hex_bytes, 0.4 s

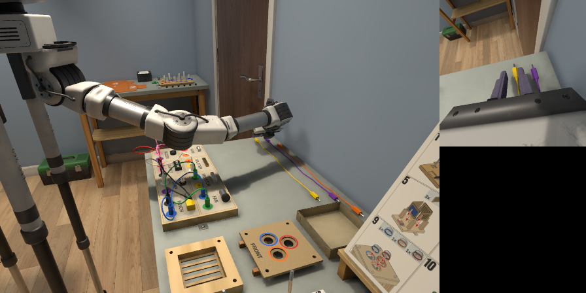R 147 441 1050, -22 63 74, 96 1 28, 23. Base. Camera 1285, -1 43 90, 100 3 0

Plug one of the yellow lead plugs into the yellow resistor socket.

7AF8118478228157E7CAA800800800
